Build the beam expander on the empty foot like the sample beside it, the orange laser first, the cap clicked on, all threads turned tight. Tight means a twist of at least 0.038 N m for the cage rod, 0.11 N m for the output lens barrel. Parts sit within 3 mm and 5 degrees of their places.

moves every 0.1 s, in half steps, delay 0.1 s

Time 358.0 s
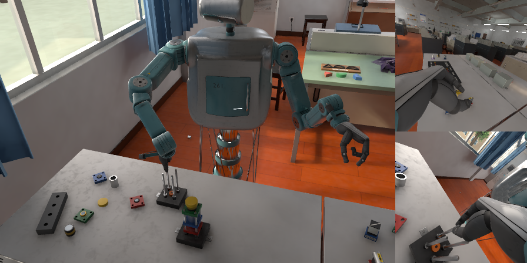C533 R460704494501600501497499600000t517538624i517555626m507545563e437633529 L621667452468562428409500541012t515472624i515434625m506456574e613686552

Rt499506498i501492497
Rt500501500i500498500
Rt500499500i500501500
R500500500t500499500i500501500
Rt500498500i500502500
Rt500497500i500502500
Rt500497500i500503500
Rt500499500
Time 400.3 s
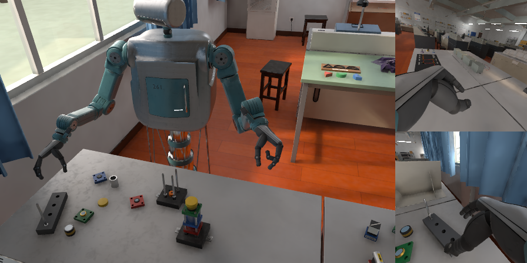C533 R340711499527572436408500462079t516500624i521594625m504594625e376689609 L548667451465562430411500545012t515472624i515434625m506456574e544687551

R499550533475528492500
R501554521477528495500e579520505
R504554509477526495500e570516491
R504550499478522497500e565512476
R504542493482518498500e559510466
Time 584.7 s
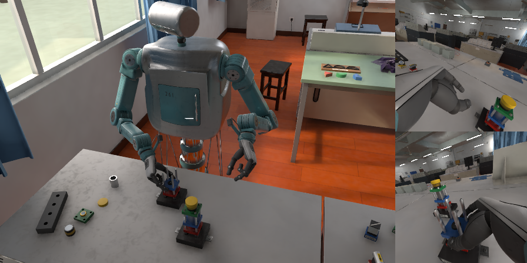C533 R461720489576560474468500405038t515511625i515583625m506545562e395697587 L524687461436562454441500581012t515472624i515434625m506456574e571693560

Rt500493500i500506500
Rm500500506
Rm500500506
hold
R500498500m500500503
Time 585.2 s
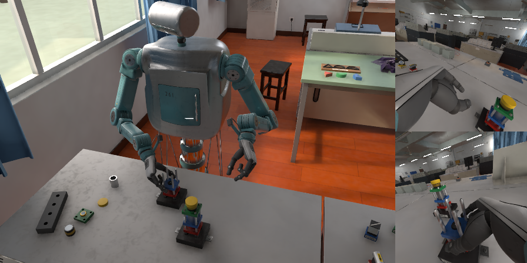C533 R461720489576560474468500405049t515503625i515590626m506544572e395697587 L524687461436562454441500581012t515472624i515434625m506456574e571693560

Rm500500502
R496498501
R491496504
R480492508
R469486511e465486509
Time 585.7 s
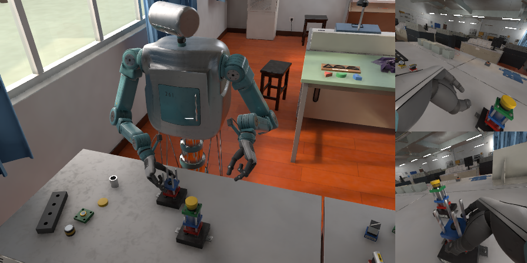C533 R460719489576560474468500405049t515503625i515590626m506544574e393696588 L524687461436562454441500581012t515472624i515434625m506456574e571693560

R460482514
R456480515
R462484512
R475490509
R489494504
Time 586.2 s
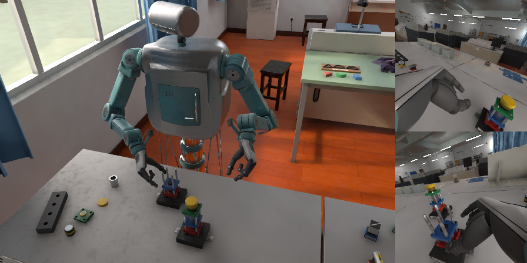C533 R450715493576560474468500405049t515503625i515590626m506544574e383692591 L524687461436562454441500581012t515472624i515434625m506456574e571693560

R496498501
R498500500
hold
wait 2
R491500504500502500500t500504500i500495500
R479502510500506500500t500510500i500490500
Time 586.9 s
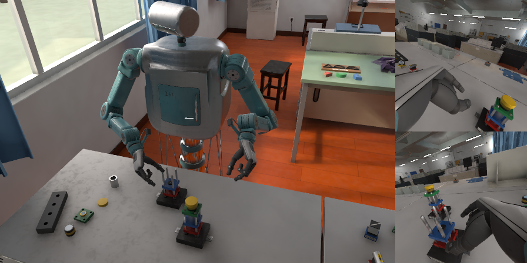C533 R449714493576560474467500405049t515503625i515590626m506544574e382692592 L524687461436562454441500581012t515472624i515434625m506456574e571693560

R461506518500510500500t500503500i500497500
R445510527500514500500t501510500i501491500m500500497
R424512536498518498500t500501500i500497500m499500500
R410514544498522498500t500502500m500500501
R404516546498524498500t500501500i500497500m500500501e478478581
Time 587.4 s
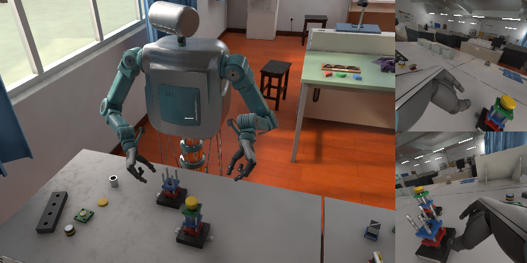C533 R434716499572559464456500410035t515512625i515580626m506544573e378690607 L524687461436561454441500581012t515472624i515434625m506456574e571693560

R402516546500526498500t501510499i501489499m500500498e483476578
R402516546498526498500t500499500i500500499m501500500e489476575
R402516546498526500500t500499500i500504500m500500501e498476573
R404516546498524500500t499496500e503478568
R406514545498524498500t500499500e507480559
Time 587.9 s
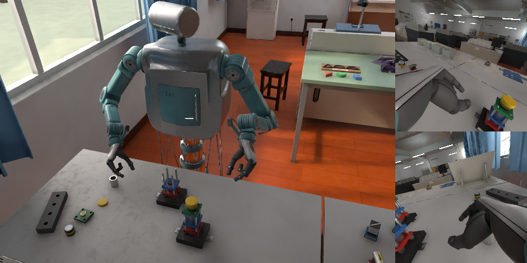C533 R407720511563557448437500423033t515513625i516579625m506543574e375683626 L524687461436561454441500581012t515472624i515434625m506456574e571693560

R418514537500522498500e510484547
R434512530500518500500e511488535
R456508521500512500500
R475504513500508500500
R489502504
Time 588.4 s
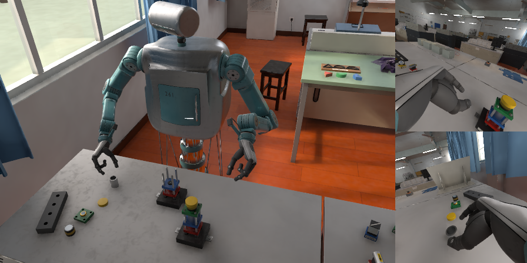C533 R390723519555557439426500433034t515513625i516580625m506544575e377680635 L524687461436562454441500581012t515472624i515434625m506456574e571693560

R496502501
hold
hold
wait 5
R506504493
R511510488498500500500
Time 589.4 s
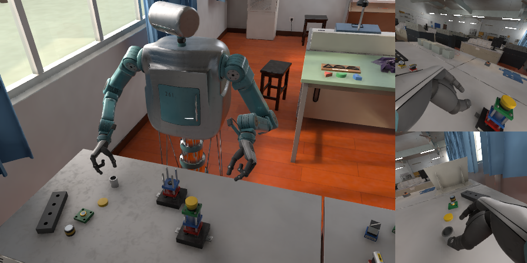C533 R389724519554557438425500434034t515513625i516580625m506544575e377680635 L524687461436562454441500581012t515472624i515434625m506456574e571693560

R517518481
R519522478
R517520479
R514516485
R511514486
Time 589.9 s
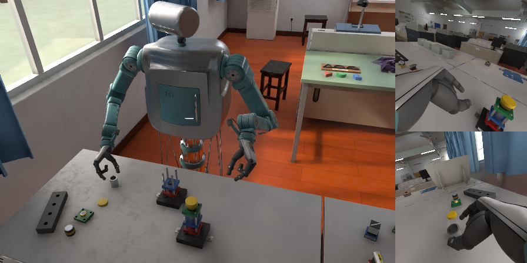C533 R393728514555556438425500434034t515513625i516580625m506544575e382686630 L524687461436562454441500581012t515472624i515434625m506456574e571693560

R511512488
R508512490
R508510492
R505506495
hold
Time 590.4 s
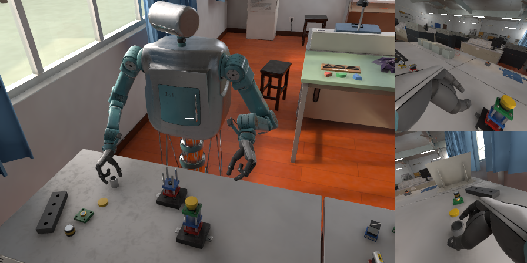C533 R395731511554556438425500434034t515513625i516580625m506544575e384689628 L524687461436562454441500581012t515472624i515434625m506456574e571693560

hold
Rt500504500i500497500
Rt500506500i500495500
hold
Rt500505500i500495500
Rt500504500i500495500
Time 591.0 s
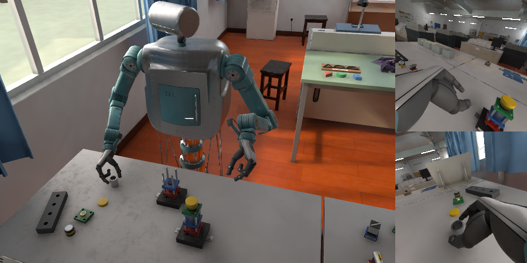C533 R395731511554556438425500434027t515518625i516576626m506544575e384689628 L524687461436562454441500581012t515472624i515434625m506456574e571693560

Rt500504500i500495500
Rt500504500i500495500
Rt500505500i500495500
Rt499505500i499495500
Rt499505500i499497500
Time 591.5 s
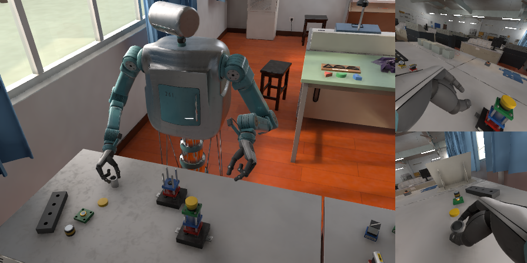C533 R395731511554556438425500434018t515524625i515569626m506544575e384689628 L524687461436562454441500581012t515472624i515434625m506456574e571693560

Rt500505499i500494499m500500499
Rt501511497i502488497m500500497
R500500498t502516495i503483495
R500490500i502484495m500500497
R500478500t501517496i502483495m500500497
R500464500m500500497
R500456500m500500497
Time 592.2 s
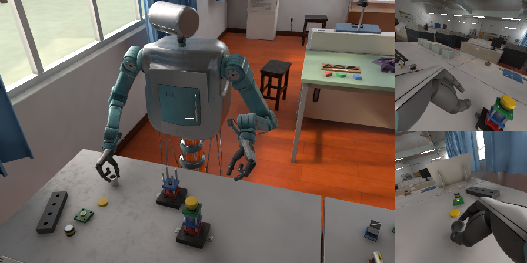C533 R395728511554556438425500434016t515525624i515567625m506544570e383688629 L524687461436562454441500581012t515472624i515434625m506456574e571693560

R500462500
R500474500m500500497
R500486500
R500494500
R500498500t502517496m500500497
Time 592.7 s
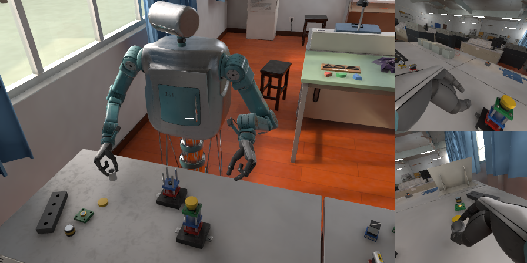C533 R395721511554556438425500434016t515525624i515567625m506544566e381686629 L524687461436562454441500581012t515472624i515434625m506456574e571693560

hold
hold
R504494499m500501498
R509486498498498500500
R516472493498494500500
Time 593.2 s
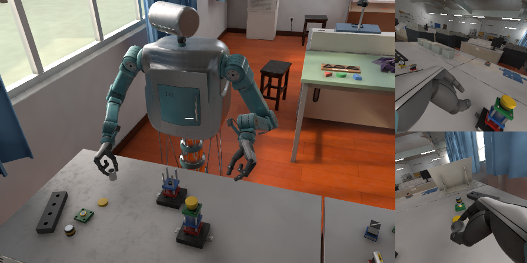C533 R396720511555556438425500434016t515525624i515567625m506544563e381686629 L524687461436562454441500581012t515472624i515434625m506456574e571693560

R523460491500492500500e472486488
R532446487500490500500e469486481
R540436484500488498500
R551428481500484498500
R561426477500482500500
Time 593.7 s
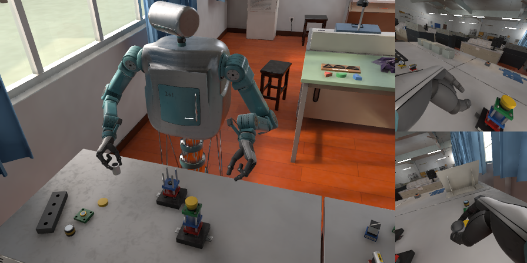C533 R404707508560555442431500428016t515525624i515567625m506545562e374683623 L524687461436562454441500581012t515472624i515434625m506456574e571693560

R567428474500482500500
R570436473500482500500
R572446473500484500500
R574458473500484500500
R578470472500484500500
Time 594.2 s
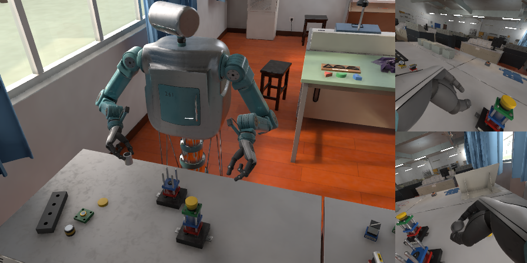C533 R423690502568556452443500418016t515525624i515567625m506545562e374687606 L524687461436562454441500581012t515472624i515434625m506456574e571693560

R580480471500484500500
R587490468500484500500e538520429
R591496467500484498500e544518430
R589500467500486500500e549516435
R583498469498486500500e548512441
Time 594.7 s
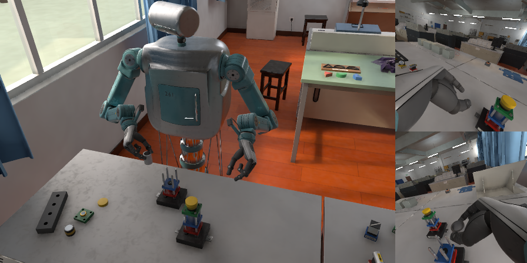C533 R446687494574556463455500411016t515525624i515567625m506545562e386693587 L524687461436562454441500581012t515472624i515434625m506456574e571693560

R569498474500488500500e539508453
R553500481500492500500e533504464
R538506486500494500500
R525512491
R513516497
